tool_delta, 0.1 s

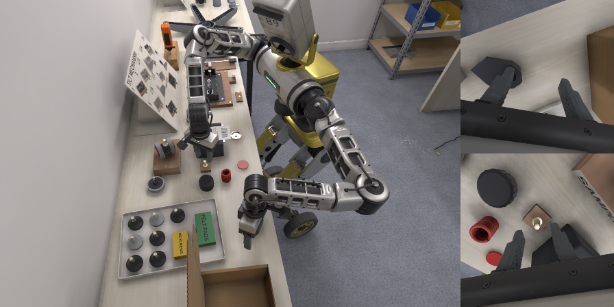R -118 822 693, 0 100 0, -88 0 47, 40. L 46 840 391, -2 99 -15, -42 -14 -90, 68. Base. Camera 893, -2 76 65, 100 3 0

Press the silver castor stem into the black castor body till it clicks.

R500500500 L499495498494500453500 B500500500
